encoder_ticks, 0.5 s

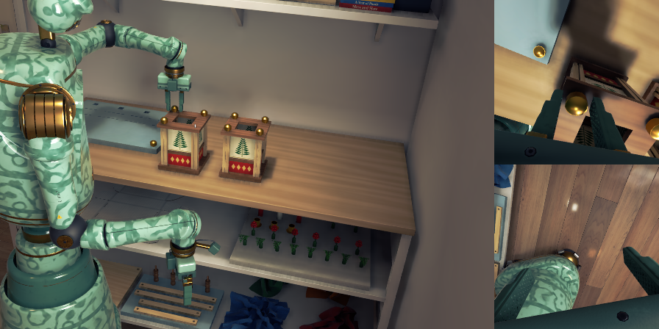R joints 6 -1 11 102 136 123 126, 371 -297 681, 0 0 -100, 0 -100 0, 110. L joints 102 63 -95 112 125 -106 151, 452 309 973, 0 0 -100, 93 -37 0, 35. Torso joints 305. Base. Camera 180 -1328 1625, 29 84 -47, 95 -29 6
2114,2032,2176,3210,3599,3451,3478,110,3211,2763,965,3322,3465,837,3769,35,305,0,0,2048

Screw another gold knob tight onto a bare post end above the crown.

2114,2032,2176,3210,3599,3451,3478,110,3164,2764,1025,3322,3467,805,3369,17,305,0,0,2048
